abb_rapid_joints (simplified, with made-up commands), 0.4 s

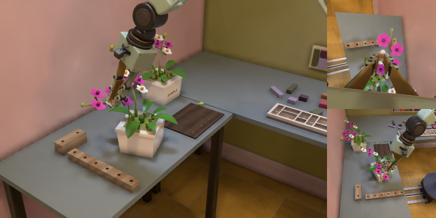R joints -11 35 99 7 23 -70, 925 184 284, 38 12 -92, 90 -29 34, 18. Torso joints 160. Camera 65 1077 921, 51 -71 -49, -81 -59 1
MoveAbsJ [-10.5,34.9,99.0,7.3,22.7,-70.2], v10, fine, tool0;
g_MoveTo 18.0;
Set_torso [160.3];

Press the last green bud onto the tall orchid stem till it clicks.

MoveAbsJ [-10.3,33.2,99.4,7.6,24.1,-70.6], v60, fine, tool0;
g_MoveTo 24.0;
